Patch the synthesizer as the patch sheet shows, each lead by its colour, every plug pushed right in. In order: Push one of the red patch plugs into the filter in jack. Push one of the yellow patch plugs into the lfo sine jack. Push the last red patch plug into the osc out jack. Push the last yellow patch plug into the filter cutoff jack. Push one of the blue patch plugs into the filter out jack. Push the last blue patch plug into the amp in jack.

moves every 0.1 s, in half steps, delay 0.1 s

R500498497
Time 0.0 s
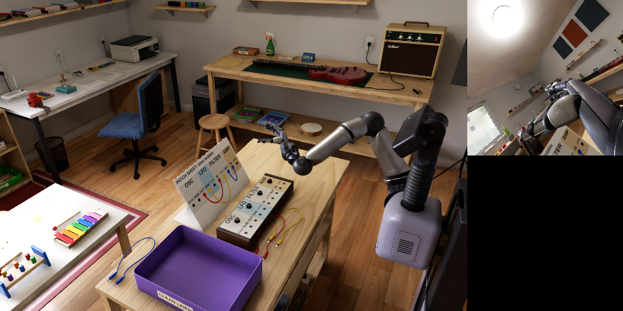C532 R524660548407483532536473589081t513490603i518589604m503590605r489590602e620649536

Rm500499500
Ri498500500m500484499r500491501
Ri496500500m500463488r500464495
Ri496500500m501453468r502446473
Ri497500500m502464463r502456456
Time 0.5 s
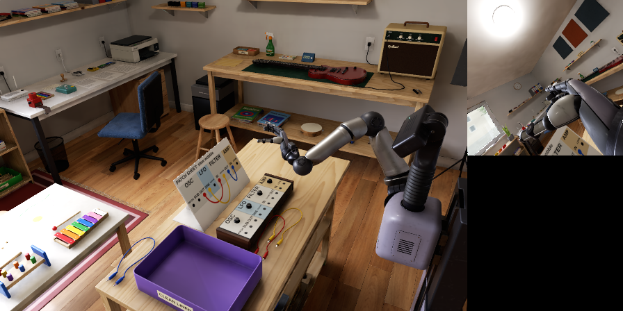C532 R524659548407483532536473589074t513490603i515589604m503563600r489566602e620649536

Rm502483472r502479460
hold
Rm500498494
Rt500501500m500500496r500500497
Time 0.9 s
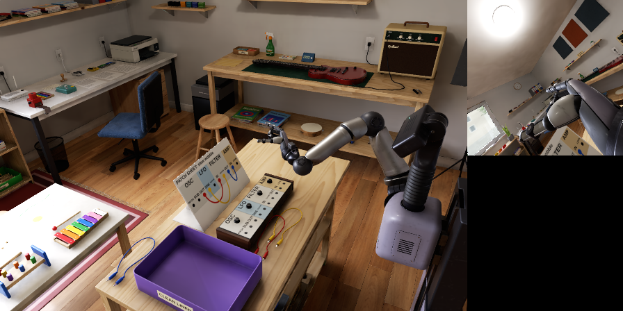C532 R524659548407483532536473589061t513490603i513589604m505536566r491533558e620649536

R498504496500500497500t500508501i500492501
R497510492501498493500t500511498i500489497
R492526485503494484500t500514492i500487491
R486542477504490474500t500513487i500488487
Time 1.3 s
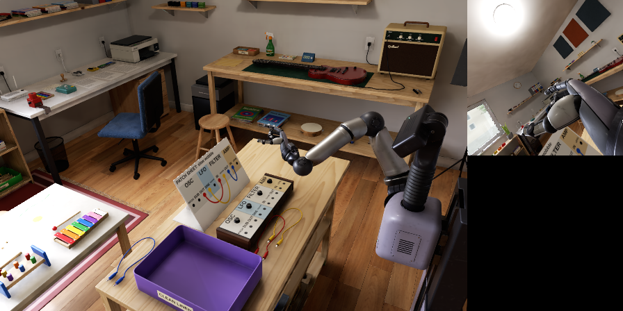C532 R523661547406485532535472589047t513499603i513578604m505537563r491533556e619649536

R481556473504488466500t500510489i500490490
R478566467505486461500t500510493i500490495
R478572465505484461500t501510497i501490498
R478576462505482461500t501506499i501495500
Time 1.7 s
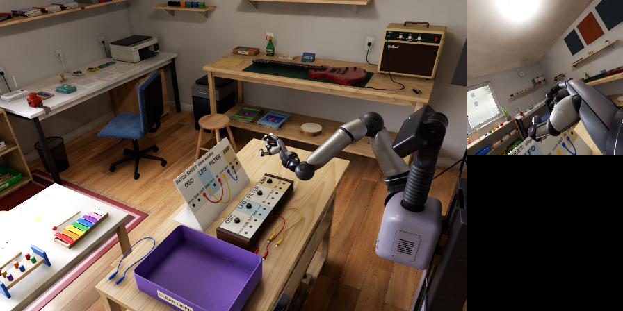C532 R520672542403504524521464591026t513513591i513565592m505537562r491533556e619650536

R479578460505482461500i501495500
R482578460507480461500i500496500
R486578458507480461500
R489578455506478463500t500502500
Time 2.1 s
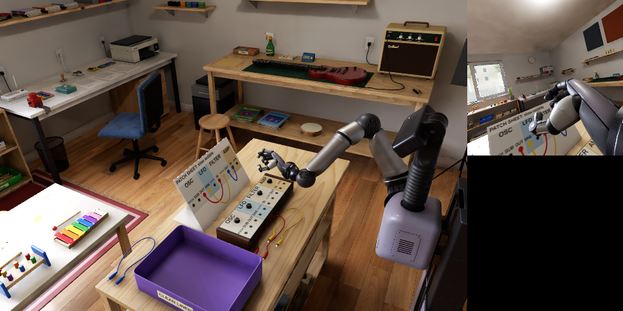C532 R516687535405527514501458591018t514517591i514558592m505537562r491533556e616651535

R491576455506478463500t500503500
R494576455505476464500t500505498i501495498m500500499r500500499
R500574455505476464500t500503500i500500501m499500500r500501500
R503572454505476464500t500505499i500496499m500500499r500500499
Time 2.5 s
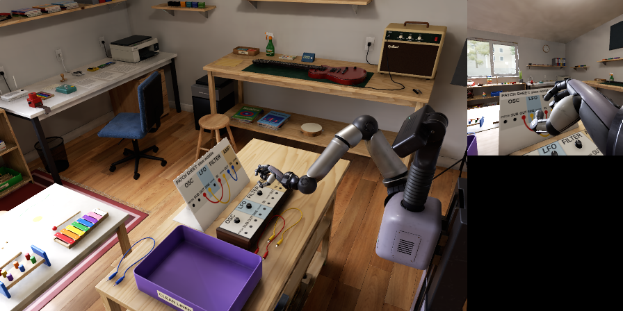C532 R514702527412548502479457588013t514521590i515555591m505537562r491533555e614652534

R506570454505474464500t500500501i499502501m500500501r500500501
R507570456504474466500i500502500
R510570455502474464500m500500501
R511572457502474464500
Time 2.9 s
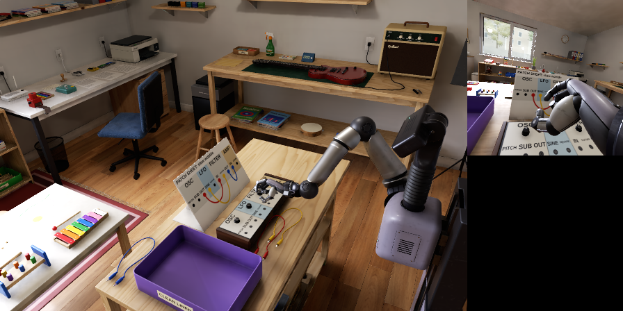C532 R516715519425566491456462581012t514522591i514556592m505537563r491534556e612653533

R513572458504472466500
R513574461504472466500
R513574464502472467500
R515576465501472466500
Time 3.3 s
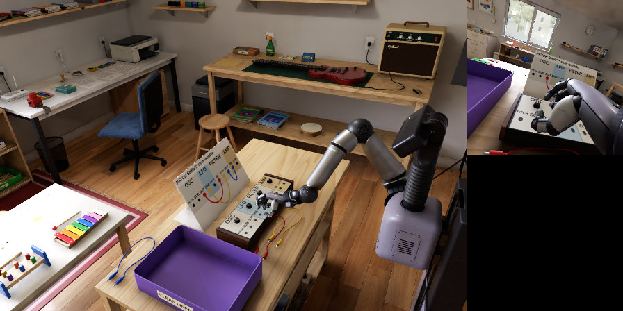C532 R519729511444580481436472572013t514522591i514557592m505537563r491534556e609654532

R516578466501472466500
R516582469502472467500
R518582471501470469500
R521582473502470470500
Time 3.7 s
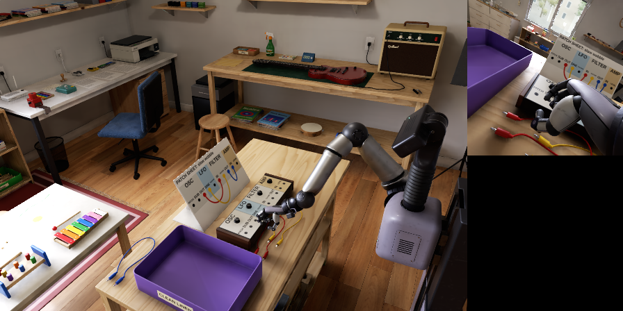C532 R522744505465590473420487559013t514522591i514557592m505537563r491534556e604657530

R520568480501476474500
R515548486502482483500
R511526491501490490500
R504510495
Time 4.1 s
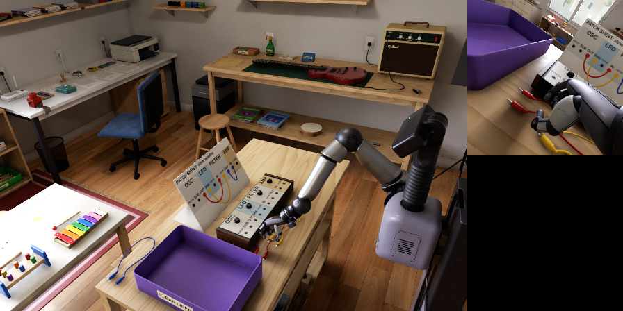C532 R526756502483594470411499547013t514522591i514557592m505537563r491534556e599660528

R501502498
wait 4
R501498498
R503498497e500502506
Re500502506
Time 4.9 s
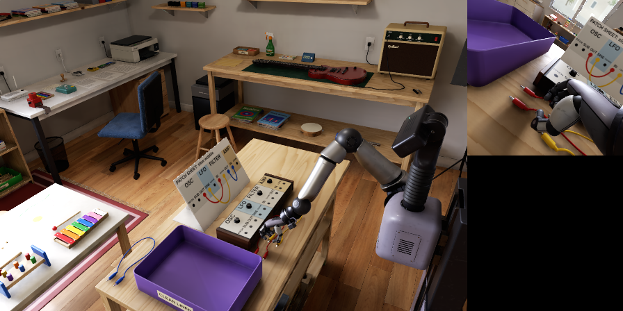C532 R526757501484594470411500546013t514522591i514557592m505537563r491534556e599661527

hold
hold
R494510489
R487520478
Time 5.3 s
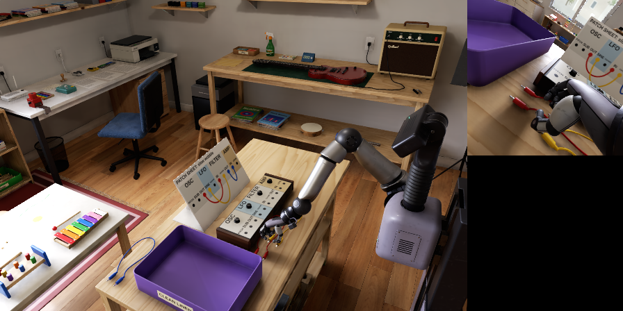C532 R526757501484594470411500546013t514522591i514557592m505537563r491534556e599661528

R482536466498500499500
R479544460
R484546467
R489540479
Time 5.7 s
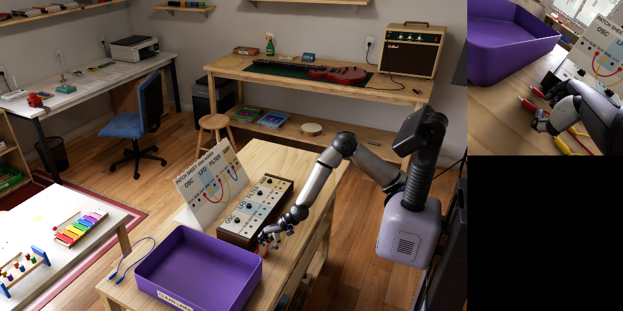C532 R523762496485594469411501546013t514522591i514557592m505537563r491534556e594666525

R495528490
R500518494
R500508497
hold
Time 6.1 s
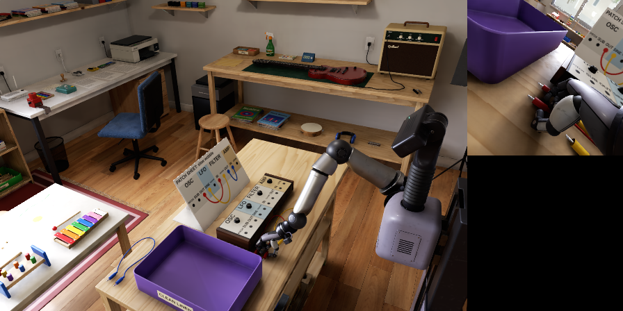C532 R522768494485594469411501546013t514522591i514557591m505537563r491534556e590671525

hold
hold
R501502498
R501506498
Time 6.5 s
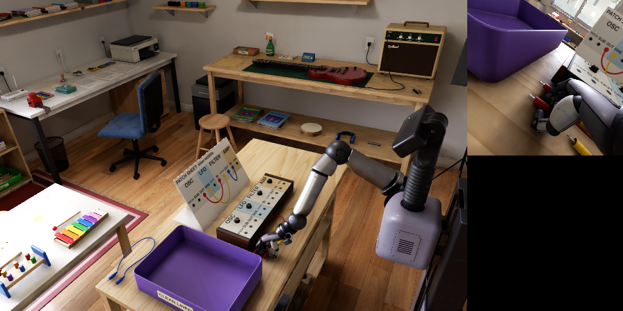C532 R522769494485594469411500546013t514522591i514557591m505537563r491534556e590672525

hold
hold
hold
Rt500505500i500495500
hold
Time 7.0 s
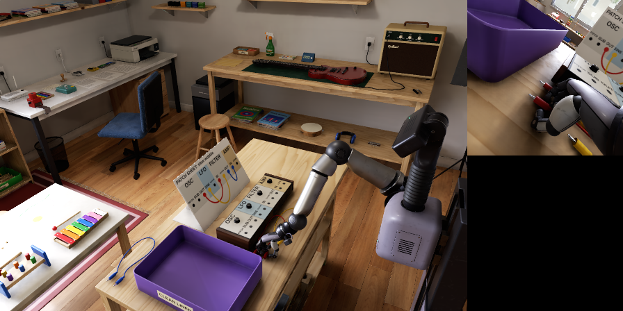C532 R522769494484594469411500546013t514522590i515557591m505537563r491534556e590672525

hold
Ri501496500
Ri501496500
Rt500502500i501496500
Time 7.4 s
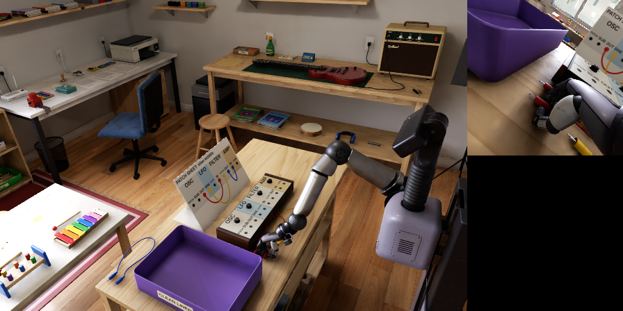C532 R522769494484594469411500546006t515526590i515552591m505537563r491534556e590672525

Ri500496500
Rt500503501
Rt500503499i500496498m500500499r500500499
Rt501513493i502487492m500500498r500500498
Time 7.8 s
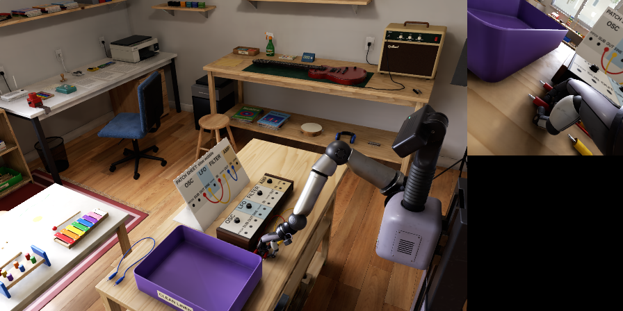C532 R522769494484594469411500546003t515527590i515549592m505537563r491534556e590672525

Rt503522486i505480484m500500497r500500497
Rt503523484i505479483m500500497
Rt503524484i504478483m500500497r500500498
Rm500500497r500500498
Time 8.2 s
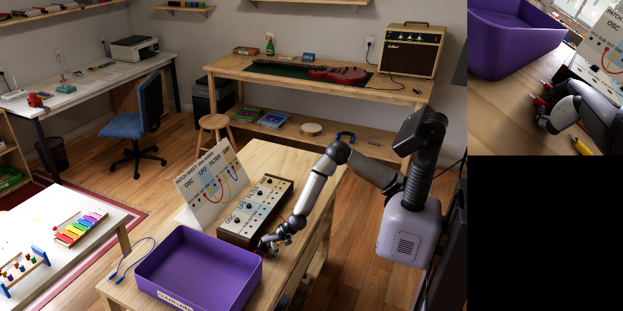C532 R522769494485594469411500546000t515529589i516547590m505537559r491534553e590672525

R500494500r500500498
R500478500m500500497r500500498
R500464500t504522485i505479484r500500498
R501454498t503518489i504482488m500500498r500501498
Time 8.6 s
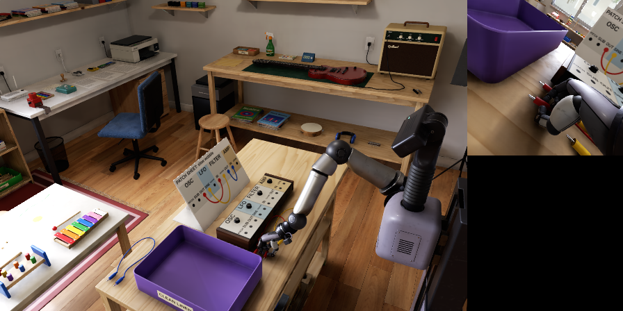C532 R522767494485594469411501546000t514530589i516547591m505537556r491534551e590671525

R501462498t503514492i503486491m500500498r500501498
R501478498t502510495i502489494m500500498r500501498
Rr500501498
Ri502489493m500501499
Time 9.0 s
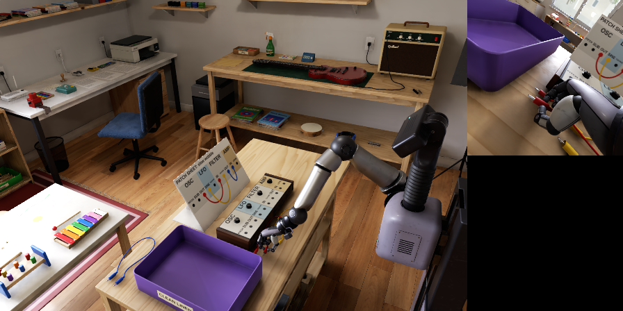C532 R522762494485594469411500546000t514529590i516547592m505537554r491535548e593666522

hold
hold
R500492503503498503500
R501486508509496505500
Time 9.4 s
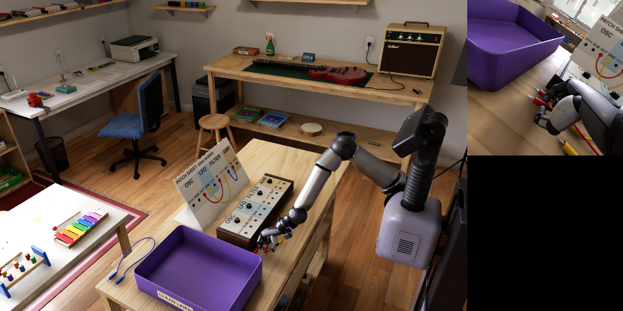C532 R522762494485594469411500546001t514529590i517547591m505538553r491535547e593666522

R503476518519494512500
R503470527528492514500
R501466535534490516500
R500468540536488516500
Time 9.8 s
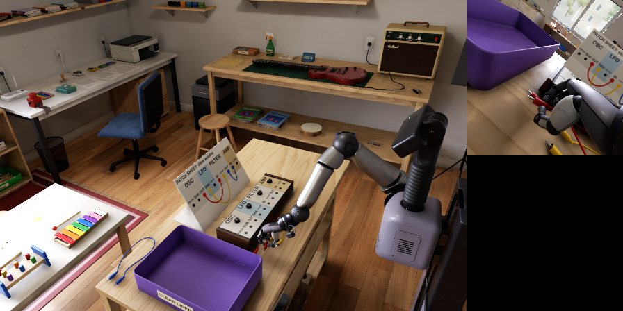C532 R522758498479596480410489541001t514529590i517547591m505538553r491535547e595663522

R498474541538486517500e513488506
R497478543538486517500
R499480544536486516500
R499480544538484515500
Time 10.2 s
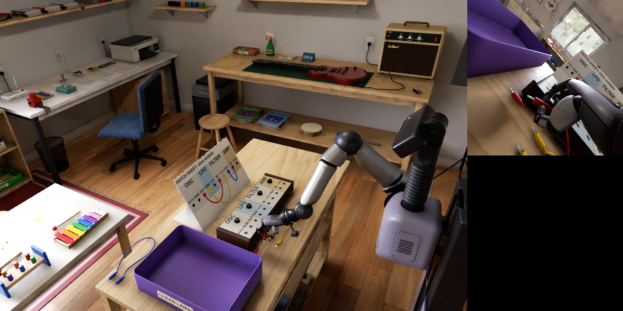C532 R521753506470595501409471529001t514529590i517547591m505538553r491535547e597660522

R503480542536484513500
R504480544538484512500
R507480543538484512500t503512494r500501500
R510480543539482510500
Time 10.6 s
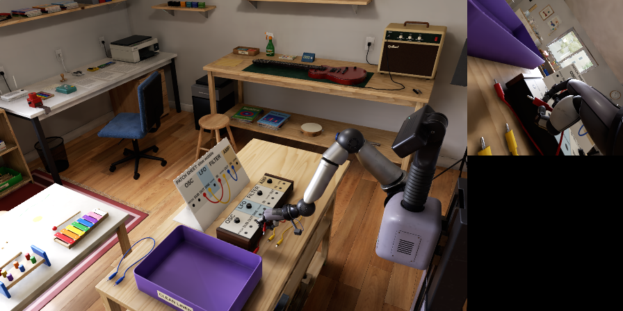C532 R521749515462590519409459512001t514529590i517547591m505538553r491535547e599659523

R511480542539482507500
R513480543539482507500
R514480544537482506500
R514482544539482505500
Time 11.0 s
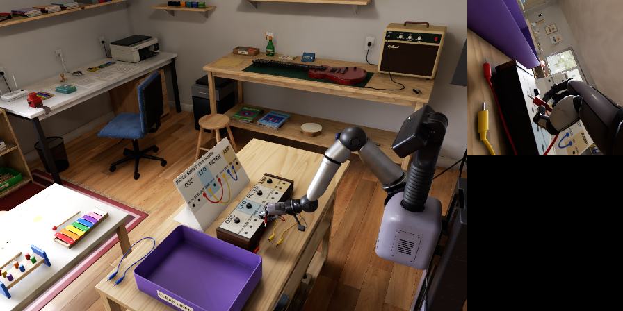C532 R523746524454582535412454491001t515529590i517547591m505538553r491536547e601657523

R513484546539482505500
R510486546539480505500
R507490549539480505500
R506492551538480502500
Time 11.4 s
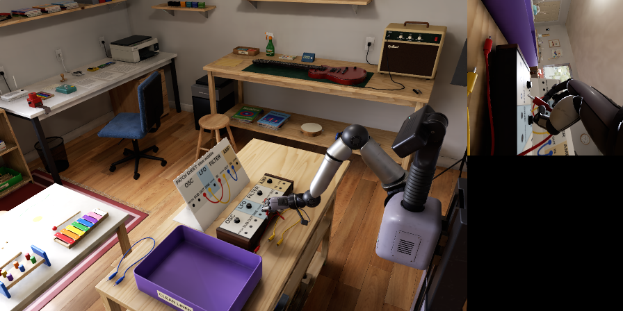C532 R525743533447570547415456469001t515529590i517547591m505538553r491536547e603655524

R503492551540480503500
R503492551540480503500
R506492551540480503500
R507492549538480502500
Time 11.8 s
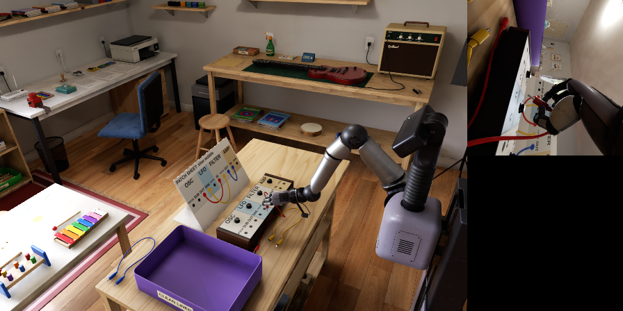C532 R525741542439556556421465449001t515529590i517547591m505538553r491536547e603656525

R507490549537480503500
R507490546537482503500e501508517
R509490545539482505500
R510490540536484505500
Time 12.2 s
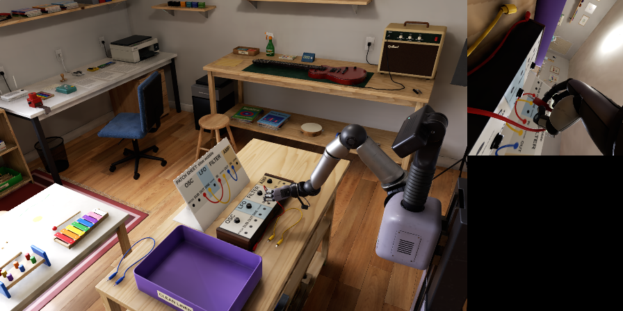C532 R526739552431542559429478433001t515529590i517547591m505538553r491536547e603657528

R508490531529488504500
R506492521519492503500
hold
R502496501504498501500
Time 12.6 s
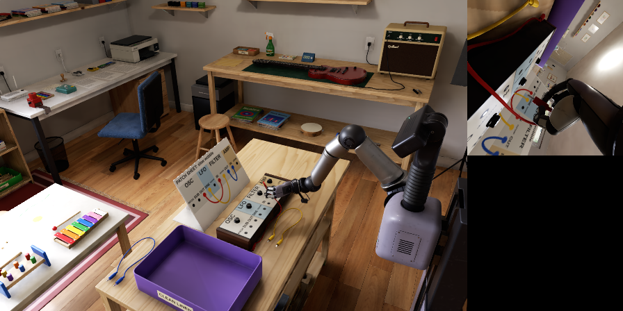C532 R527737557426530560435488425001t515529590i517547591m505538553r491536547e602658529

R501498498
hold
hold
R500508500
R502516501502500501500
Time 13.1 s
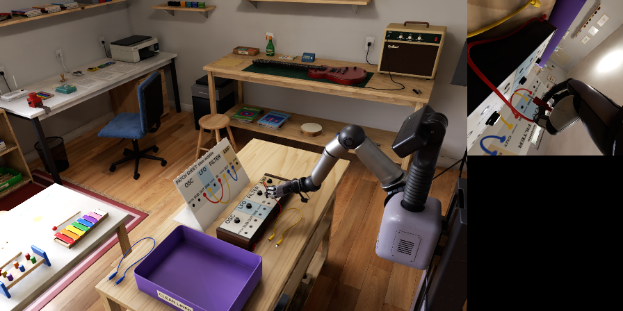C532 R527737557425529560435489425001t515529590i517547591m505538553r491536547e602659529

R503526503503500503500
R505532504505500504500
R503532503
R503528503502500504500
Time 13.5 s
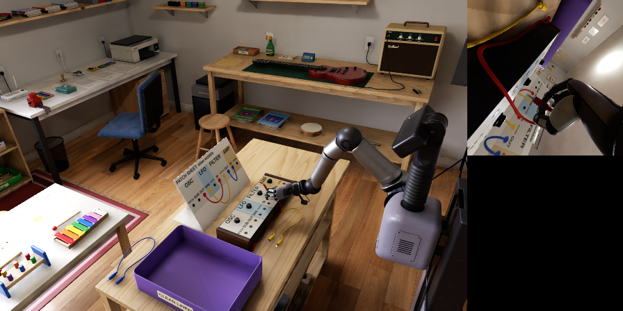C532 R528741558425528560435489425001t515529590i517547591m505538553r491536547e600662531

R502522501
R501518498
R500514497
R500510497
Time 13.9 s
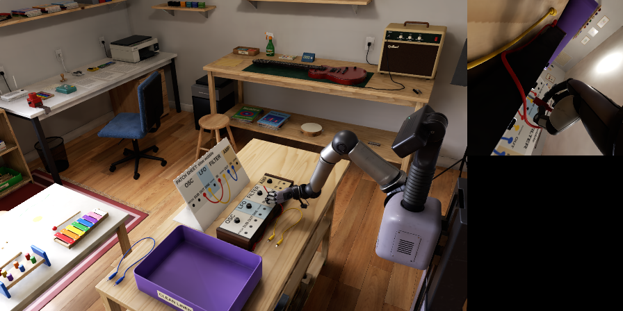C532 R528746559425526560435488425001t515529590i517547591m505538553r491536547e598666533

hold
Rt504513494i502488492
Rt504515492i502486490
Rt504518490i503484488
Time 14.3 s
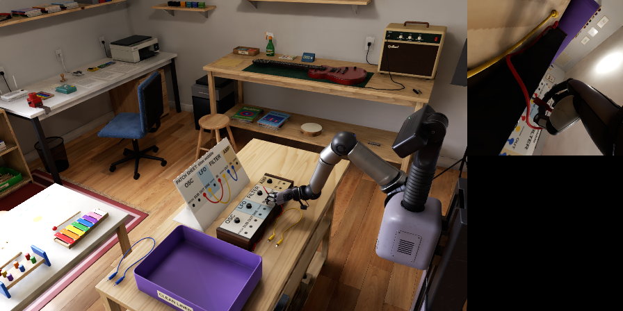C532 R528747559425526560435488425001t515529590i516547591m505538553r491536547e597667533

R500502497t504520488i504482487
R500504497t505523485i505480484
R501510498t505524483i506479482
R500516500500500497500
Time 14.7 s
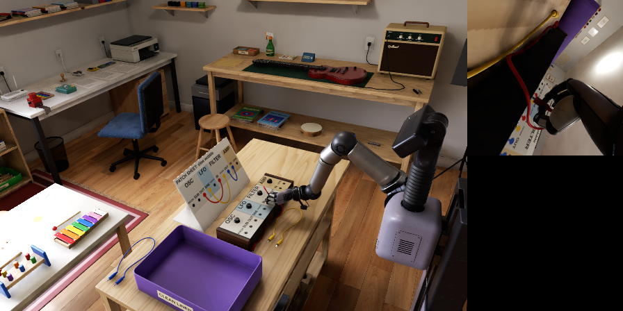C532 R528747559425526560435488425001t515529589i516547591m505538553r491536547e597667533

R500522500t505524484
R500524500498500496500
R503526500
R504526501
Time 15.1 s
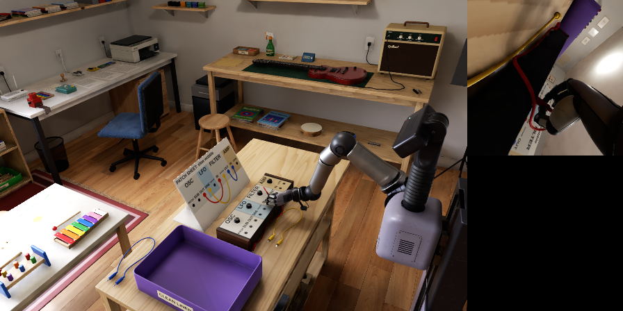C532 R528749559425526560435488424000t514530589i516547591m505538553r491536547e596669534

R503524503t505523484i506478482
R502516504
R502506501
R500498500
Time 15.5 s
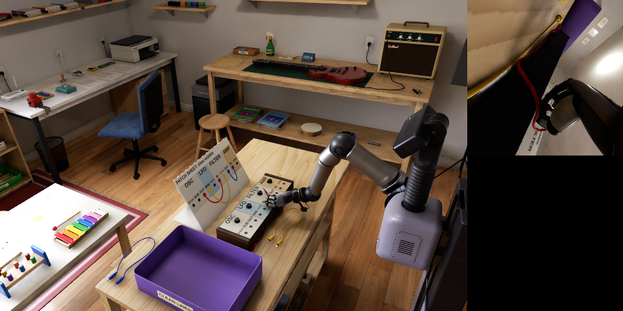C532 R528750559425527560436488424000t513530589i516547591m505538553r491536547e596670534

R498498499
hold
hold
R500500500t503518488i504482487
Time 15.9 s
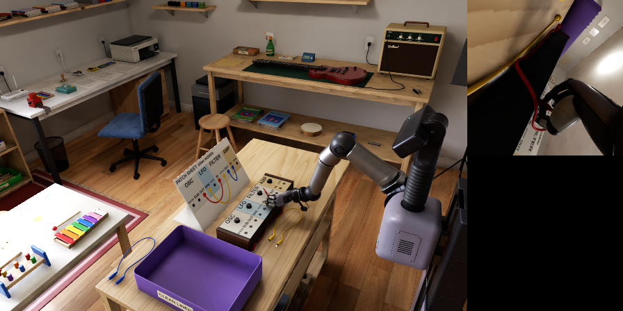C532 R528750559425528560435489425000t514530589i516547591m505538553r491536547e596669534

Rt501507497i501493497
Rt500499500i500501500
Rt500498500i500502500
Rt500497500i500502500
Rt500496500i499503499
